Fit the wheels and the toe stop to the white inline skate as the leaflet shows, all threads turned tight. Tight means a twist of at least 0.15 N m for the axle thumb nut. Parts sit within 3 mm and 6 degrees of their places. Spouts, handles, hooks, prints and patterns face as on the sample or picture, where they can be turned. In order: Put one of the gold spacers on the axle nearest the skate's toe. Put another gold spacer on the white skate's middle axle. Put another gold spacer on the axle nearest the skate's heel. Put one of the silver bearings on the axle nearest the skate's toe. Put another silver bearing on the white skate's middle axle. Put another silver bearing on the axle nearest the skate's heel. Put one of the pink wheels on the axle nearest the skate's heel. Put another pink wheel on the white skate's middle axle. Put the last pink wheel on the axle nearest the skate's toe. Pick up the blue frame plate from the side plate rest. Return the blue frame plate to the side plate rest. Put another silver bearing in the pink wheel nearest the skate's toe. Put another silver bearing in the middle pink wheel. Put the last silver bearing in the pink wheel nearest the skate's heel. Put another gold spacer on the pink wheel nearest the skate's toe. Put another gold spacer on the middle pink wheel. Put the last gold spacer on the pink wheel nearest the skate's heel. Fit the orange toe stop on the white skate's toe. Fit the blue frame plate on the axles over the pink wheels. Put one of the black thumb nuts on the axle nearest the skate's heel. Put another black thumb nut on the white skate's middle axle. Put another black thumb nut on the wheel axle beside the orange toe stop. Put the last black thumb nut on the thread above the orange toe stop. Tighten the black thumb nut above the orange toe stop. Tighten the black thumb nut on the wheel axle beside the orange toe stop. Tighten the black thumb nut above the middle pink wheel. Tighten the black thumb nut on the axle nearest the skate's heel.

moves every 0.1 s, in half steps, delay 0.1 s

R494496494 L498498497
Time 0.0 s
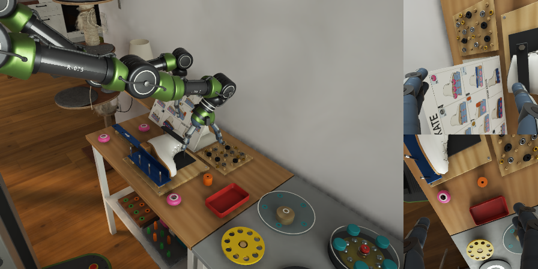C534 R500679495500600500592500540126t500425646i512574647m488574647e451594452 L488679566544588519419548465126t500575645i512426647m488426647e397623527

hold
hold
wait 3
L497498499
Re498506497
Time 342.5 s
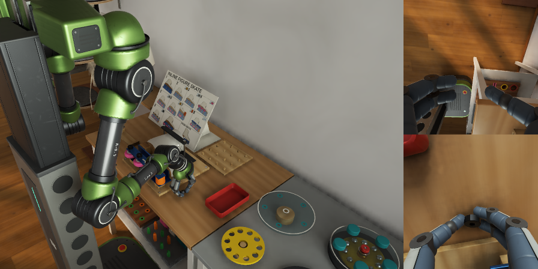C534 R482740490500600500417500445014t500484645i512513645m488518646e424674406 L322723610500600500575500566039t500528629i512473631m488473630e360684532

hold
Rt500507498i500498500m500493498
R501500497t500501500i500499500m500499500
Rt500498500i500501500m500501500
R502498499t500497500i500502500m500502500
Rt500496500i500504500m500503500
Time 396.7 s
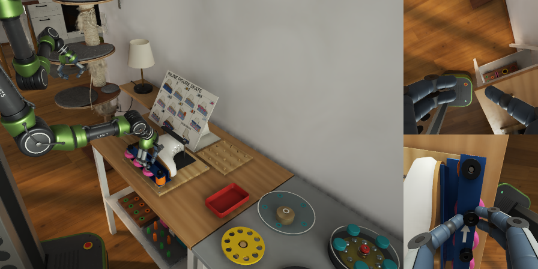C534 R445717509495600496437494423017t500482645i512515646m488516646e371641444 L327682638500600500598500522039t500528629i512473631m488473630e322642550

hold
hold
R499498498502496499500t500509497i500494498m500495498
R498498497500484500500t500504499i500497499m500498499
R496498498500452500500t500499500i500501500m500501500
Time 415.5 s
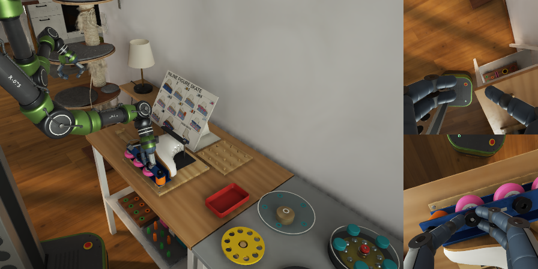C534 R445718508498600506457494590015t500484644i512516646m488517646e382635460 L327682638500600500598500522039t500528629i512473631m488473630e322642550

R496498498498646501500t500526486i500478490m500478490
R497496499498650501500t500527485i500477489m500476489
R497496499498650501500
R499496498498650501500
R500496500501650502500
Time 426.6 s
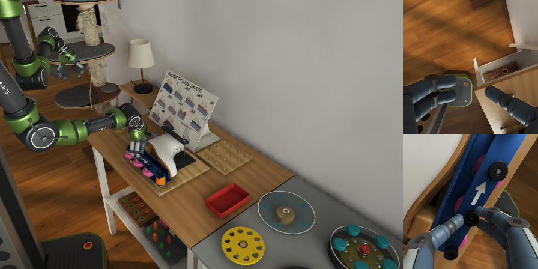C534 R432717524496600494465493407017t500482645i512515646m488516646e371640448 L327682638500600500598500522039t500528629i512473631m488473630e322642550

hold
hold
hold
R499498498500496500500t500509497i500494498m500495498
R498498497500486500500t500504499i500497499m500498499
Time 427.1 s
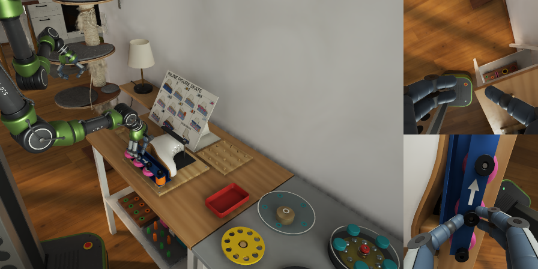C534 R432717524496600495448494415017t500482645i512515646m488516646e369641448 L327682638500600500598500522039t500528629i512473631m488473630e322642550

R496498498500452500500t500499500i500501500m500501500
R496498498500416500500t500498500i500502500m500501500
R496498498500386500500t500497500i500503500m500503500
R497498499503366501500m500503500
R497496502503356501500i500502500
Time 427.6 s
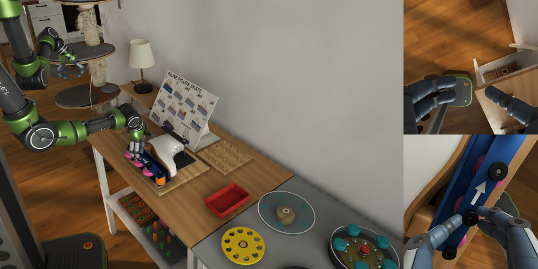C534 R431717523498600493482493402022t500478645i512518647m488517646e371640449 L327682638500600500598500522039t500528629i512473631m488473630e322642550

R498496501503352501500
R497496499503350501500i500502500m500502500
R496496498503350501500i500502500
R496496498502350503500i500502500m500502500
R496496498501350502500
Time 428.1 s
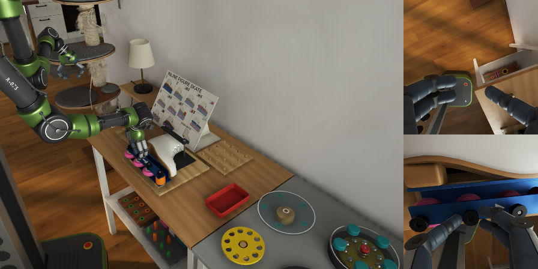C534 R431717523505600495573493432026t500478645i512520647m488521646e381636456 L327682638500600500598500522039t500528629i512473631m488473630e322642550

R497496495499350503500t500499500i500501500
R497498495499352503500
R497498495499352503500
R499498494498352501500
R499496494498350501500
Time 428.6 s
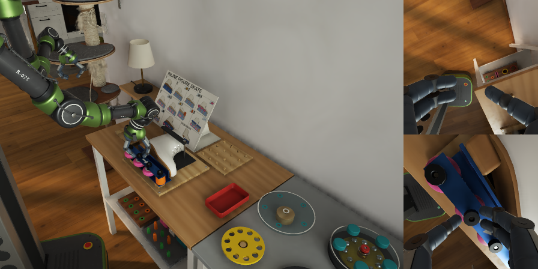C534 R431717523506600502596493528028t500477645i512522647m488522646e389629468 L327682638500600500598500522039t500528629i512473631m488473630e322642550

R500496496498350501500
R500498496498350501500
R500498496498352501500
R501498494497352499500
R500498496499350498500
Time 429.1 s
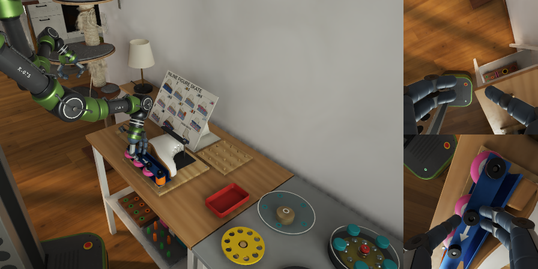C534 R432717523502600506525493597028t500477645i512522647m488522646e386629472 L327682638500600500598500522039t500528629i512473631m488473630e322642550

R501498497499350498500
R501498497499352498500
R501498497499384498500
R501498497499428498500
hold
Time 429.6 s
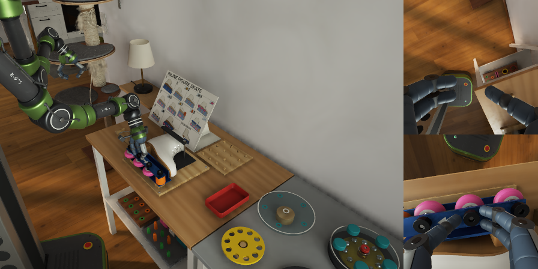C534 R432717523496600505433493574028t500477645i512522647m488522646e377635464 L327682638500600500598500522039t500528629i512473631m488473630e322642550

hold
hold
hold
Rt500504500i500495500m500496500
hold
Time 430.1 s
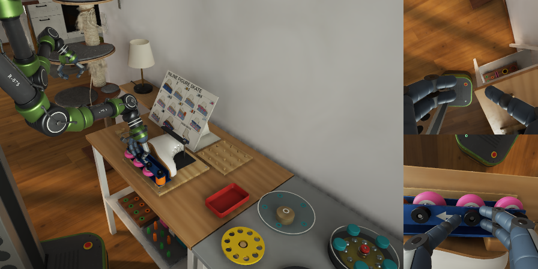C534 R432717523496600504423494563028t500477645i512522647m488522646e375636462 L327682638500600500598500522039t500528629i512473631m488473630e322642550

Rt500504500i500495500m500496500
Rt500504500i500495500m500496500
Rt500504500i500499500m500495500
Rt500501500i500498499m500499500
Rt500504498i500495498m500497498
Rt500508496i500492497m500494497
R498500497500508500500t500510496i500491497m500492497
R498498497500532500500
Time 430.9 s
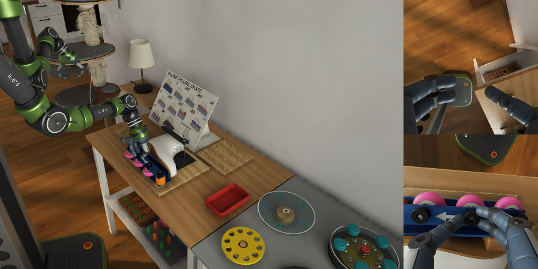C534 R432717523496600504423494564018t500482645i512517647m488517646e375636462 L327682638500600500598500522039t500528629i512473631m488473630e322642550

R496498498500562500500
R496498498500594500500
R496498498500618500500
R496498498500634500500
R496498498498640501500
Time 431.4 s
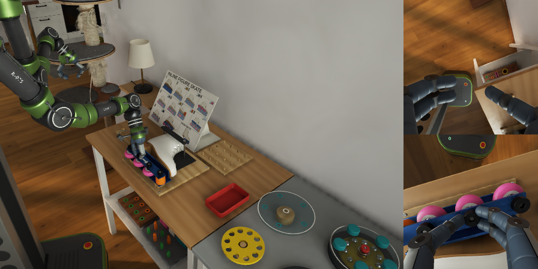C534 R432717523498600506457494590017t500483644i512516646m488517646e379633467 L327682638500600500598500522039t500528629i512473631m488473630e322642550

R496498498498642501500
R496498498498642501500
R496498498498642501500
R496498498499644503500
R497498499501644502500
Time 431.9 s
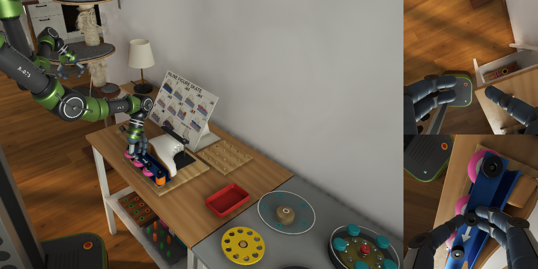C534 R431717523504600505550494586017t500483644i512516646m488517646e388628473 L327682638500600500598500522039t500528629i512473631m488473630e322642550

R497498499501644502500
R499498498501644502500
R499498498501644502500
R500498500501644502500
R499498498503644501500
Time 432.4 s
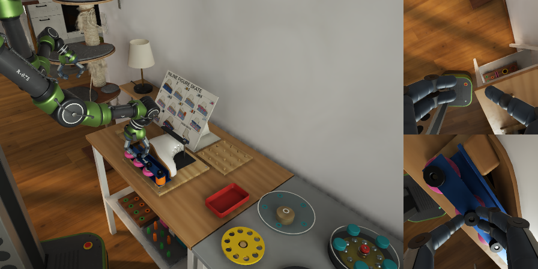C534 R431717523506600499600494506017t500482645i512516646m488517646e389630466 L327682638500600500598500522039t500528629i512473631m488473630e322642550

R499500498502644499500
R499500498502644499500
R501498497502644499500
R501498497502644499500
R501498497503644498500
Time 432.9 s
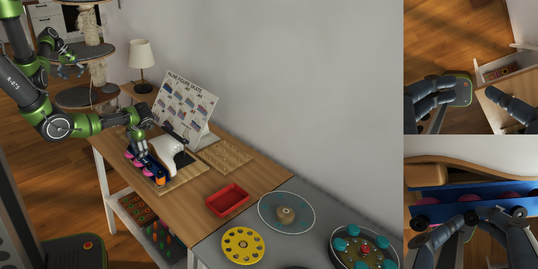C534 R431717524503600494560493420017t500482645i512516646m488516646e380637455 L327682638500600500598500522039t500528629i512473631m488473630e322642550

R501500497503642498500
R501500497503638498500
R501498497502628496500
R501498497502592496500
R499498498502552496500
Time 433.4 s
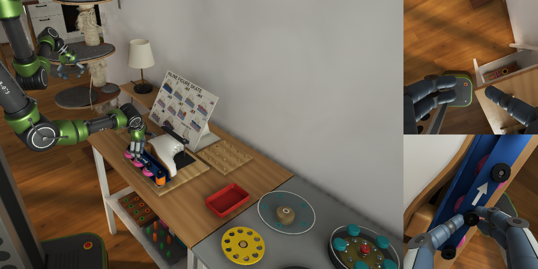C534 R432717524496600494462493408017t500482645i512515646m488516646e370641448 L327682638500600500598500522039t500528629i512473631m488473630e322642550

R499498498502522496500
hold
hold
hold
hold
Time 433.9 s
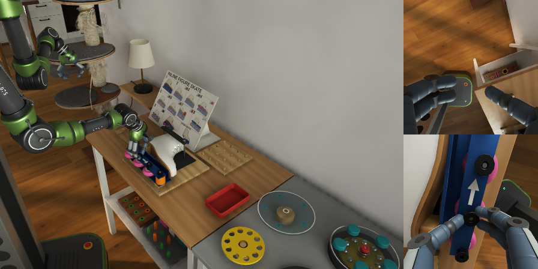C534 R432717524497600495448494415017t500482645i512515646m488516646e369641447 L327682638500600500598500522039t500528629i512473631m488473630e322642550

R499498498500496500500t500506498i500496499m500497499
R499498498500486500500t500501500i500499500m500499500
R496498498500452500500t500498500i500501500m500501500
R496496498500416500500t500497500i500502500m500502500
R496498498500384500500t500497500i500503500m500503500
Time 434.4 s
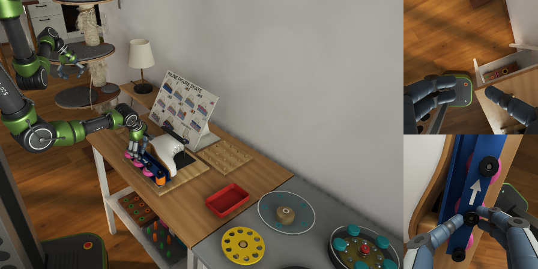C534 R432717524497600494460494409020t500480645i512517647m488517646e370641448 L327682638500600500598500522039t500528629i512473631m488473630e322642550

R497498499501366502500
R497498502503356501500
R498496501503352501500
R497496499503350501500m500501500
R496496498501350502500i500502500
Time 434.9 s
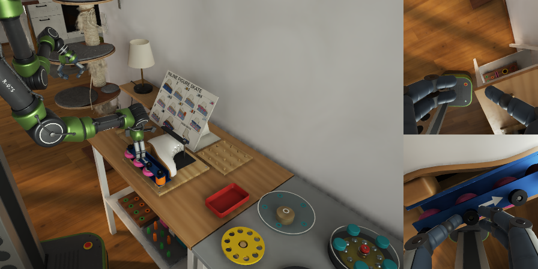C534 R431717523503600494549493413025t500478645i512519647m488520646e377638453 L327682638500600500598500522039t500528629i512473631m488473630e322642550

R496496498501350502500m500502500
R495496496501350502500
R497496495499350503500
R497498495499352503500t500499500
R497498495499352503500
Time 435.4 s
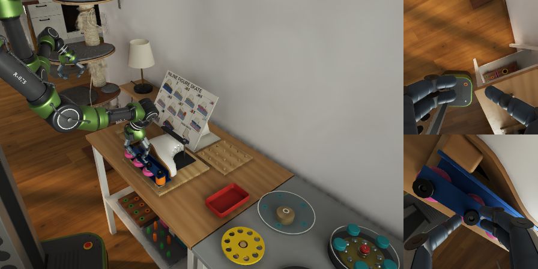C534 R431717523507600500599493508027t500477645i512521647m488522646e388631466 L327682638500600500598500522039t500528629i512473631m488473630e322642550

R499498494499352503500
R499496494498350501500
R500496496498350501500
R500498496498350501500
R501498497497352499500
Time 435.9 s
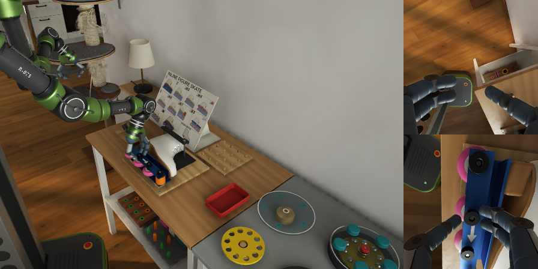C534 R431717523504600506553493584028t500477645i512521647m488522646e389628472 L327682638500600500598500522039t500528629i512473631m488473630e322642550

R501498494497352499500
R500498496497350499500
R501498497499350498500
R501500497499352498500
R501500497499384498500
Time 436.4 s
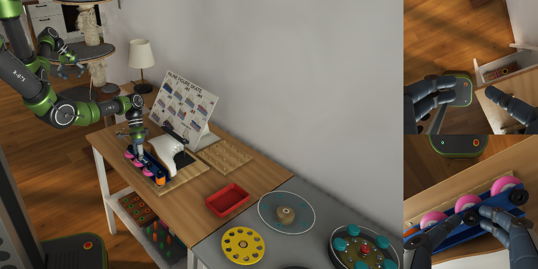C534 R432717523497600506455493589028t500477645i512521647m488522646e380632468 L327682638500600500598500522039t500528629i512473631m488473630e322642550

R501498497499428498500
hold
hold
R499500498
hold
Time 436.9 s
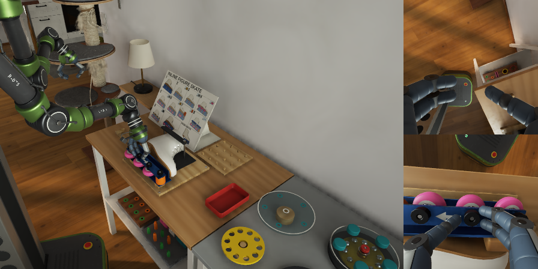C534 R432717523496600504423494563028t500477645i512521647m488522646e375636462 L327682638500600500598500522039t500528629i512473631m488473630e322642550

Rt500504500i500494499m500496500
hold
R498498497t500504500m500496500
Rt500504500i500500501m500496500
Rt500499500i500501500m500501500
Rt500503499i500496499m500497499
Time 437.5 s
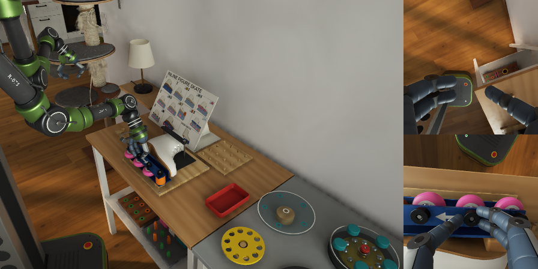C534 R432717523496600504423494564021t500480645i512518647m488519647e375636462 L327682638500600500598500522039t500528629i512473631m488473630e322642550

Rt500507497i500493498m500494498
Rt500510496i500492497m500492497
R499498498500508500500
R498498497500532500500t500509497i500493497m500492497
R498498497500562500500i500493498
R496498498500594500500t500508498m500493498
R496498498500618500500t500505499i500496499m500495499
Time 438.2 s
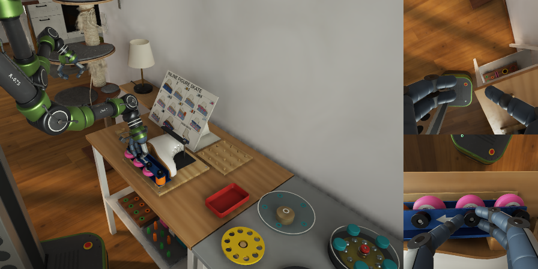C534 R432718523497600505437494577017t500482644i512515646m488517646e378634466 L327682638500600500598500522039t500528629i512473631m488473630e322642550

R496498498500634500500
R496498498498640501500t500507498
R496498498498642501500t500509497i500495498m500494498
R496498498498642501500t500510497i500494498m500493498
R496498498498642501500
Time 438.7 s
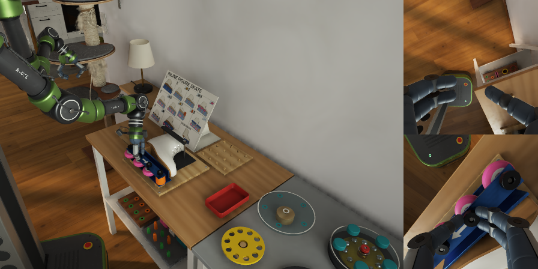C534 R431718523502600506514494599018t500482645i512515646m488517646e385629472 L327682638500600500598500522039t500528629i512473631m488473630e322642550

R496498498501644502500
R499498498501644502500
R499498498501644502500
R499498498501644502500
R499498498501644502500
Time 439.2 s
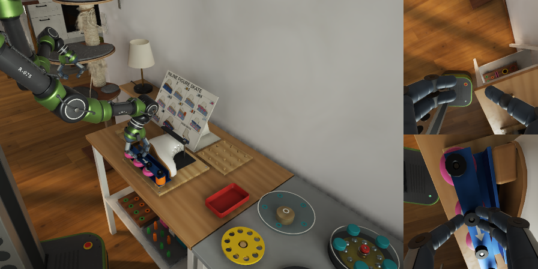C534 R431717523506600502590494544017t500482645i512515646m488517646e390628470 L327682638500600500598500522039t500528629i512473631m488473630e322642550

R499498498501644502500
R499500498503644501500
R499500498503644501500
R499500498502644499500
R499498498502644499500
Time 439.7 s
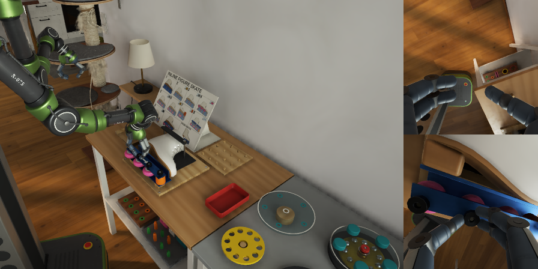C534 R431718524504600495581494441017t500482645i512515646m488517646e382636458 L327682638500600500598500522039t500528629i512473631m488473630e322642550

R501498497502644499500
R501500497503644498500
R500500496503644498500
R500500496503638498500
R500498496503628498500
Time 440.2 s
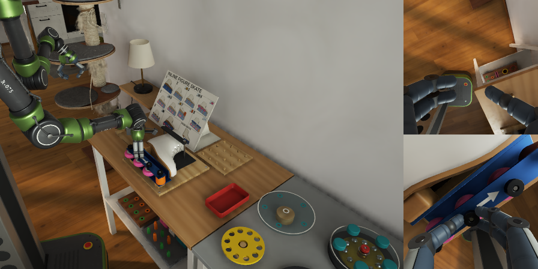C534 R432718524498600493496493400017t500482645i512515646m488516646e372640449 L327682638500600500598500522039t500528629i512473631m488473630e322642550

R499498498502592496500
R499498498502554496500
hold
hold
hold
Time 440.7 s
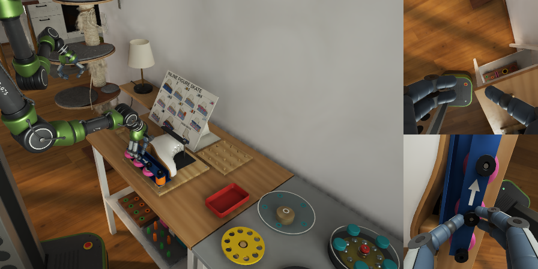C534 R432718524496600495448494415017t500482645i512515646m488516646e369641448 L327682638500600500598500522039t500528629i512473631m488473630e322642550

hold
hold
R498498497500494500500t500505498i500497499m500496499
R498496497500484500500t500501500i500499500m500499500
R496496498500452500500t500499500i500501500m500501500
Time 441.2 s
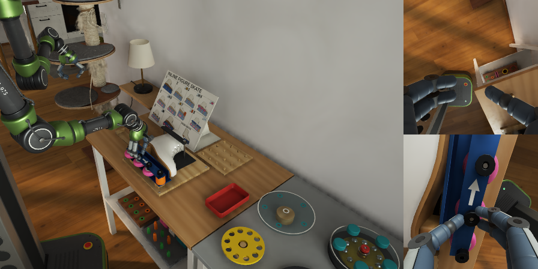C534 R432717524497600495450494414018t500481645i512515646m488517647e369641448 L327682638500600500598500522039t500528629i512473631m488473630e322642550

R497496499500416500500t500498500i500503500m500503500
R497496499500386500500t500497500i500504500m500504500
R497496499500366500500
R496496500503356501500
R497498499503352501500
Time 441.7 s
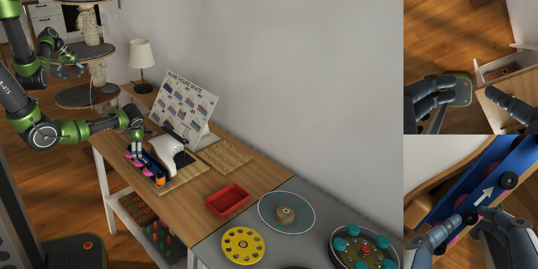C534 R431717523500600492510492401026t500477646i512519647m488521647e373640450 L327682638500600500598500522039t500528629i512473631m488473630e322642550

R497498499504350502500i500502500m500501500
R497498499503350501500
R496496498501350502500
R496496498501350502500
R497496495499350503500
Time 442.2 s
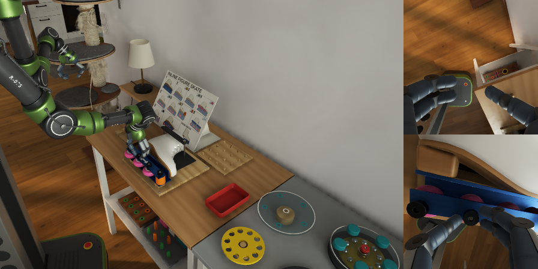C534 R431717523506600497590493458027t500477646i512521647m488522647e383635459 L327682638500600500598500522039t500528629i512473631m488473630e322642550

R497496495499352503500
R497496495499352503500
R499498494498352501500
R499498494498352501500
R500498496498350501500
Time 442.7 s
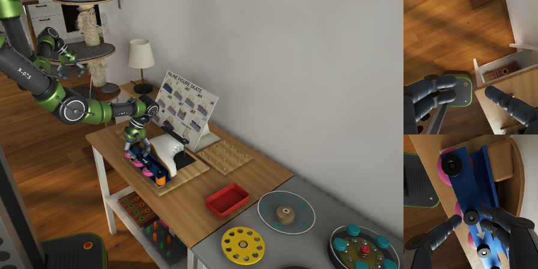C534 R432717523505600504577493564027t500477646i512521647m488522647e389628471 L327682638500600500598500522039t500528629i512473631m488473630e322642550

R500498496498350501500
R501496497497350499500
R501498494497352499500
R500498496497350499500
R502500496499350498500
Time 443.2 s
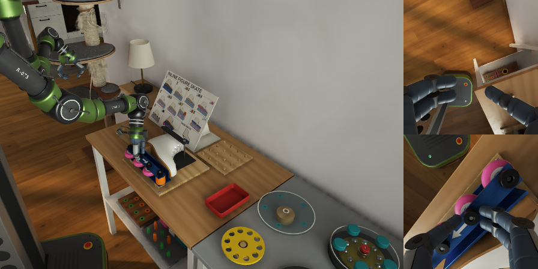C534 R432717523499600506485493599027t500477646i512521647m488522647e383631470 L327682638500600500598500522039t500528629i512473631m488473630e322642550

R501502497499352498500
R501502497499384498500
R498500497499428498500
hold
hold
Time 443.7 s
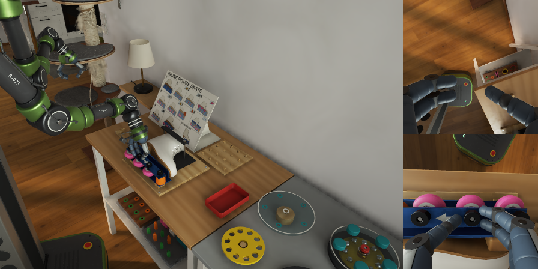C534 R432718523496600504424494565027t500477646i512522647m488522647e376635463 L327682638500600500598500522039t500528629i512473631m488473630e322642550

R499498498
hold
Rt500505500i500495500m500495500
hold
Rt500505500i500495500m500495500
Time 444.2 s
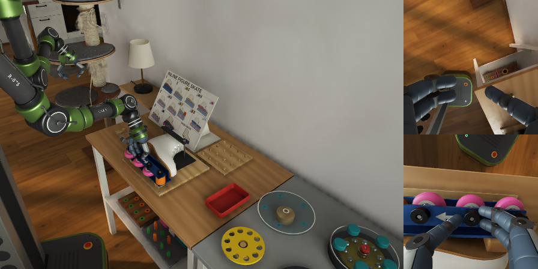C534 R432718523496600504423494563023t500480646i512519647m488520647e375636462 L327682638500600500598500522039t500528629i512473631m488473630e322642550

Rt500505500i500495500m500494500
Rt500508497i500494498m500493498
Rt500519491i500485494m500485494
Rt500529483i500477489m500476488
Rt500530483i500476489m500475488
R499498498500508500500i500476489m500474488
R497498499500532500500
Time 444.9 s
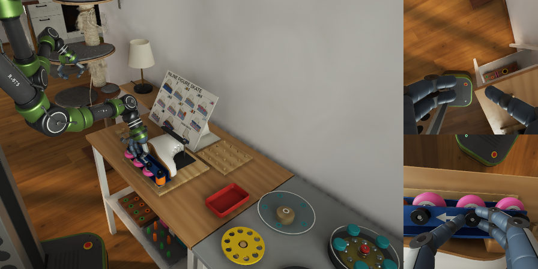C534 R432718523496600504423494564014t500485644i512515646m488517647e375636462 L327682638500600500598500522039t500528629i512473631m488473630e322642550

R497498499500564500500
R497498499500600500500
R497498499500626500500
R497498499500642500500
R497498499498648501500
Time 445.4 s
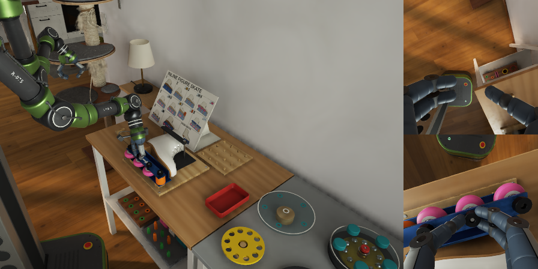C534 R432718523498600506459493591014t500484644i512515646m488516647e380633468 L327682638500600500598500522039t500528629i512473631m488473630e322642550

R497496499498650501500
R497496499498650501500
R500498500498650501500
R500498500498650501500
R500498500499650503500
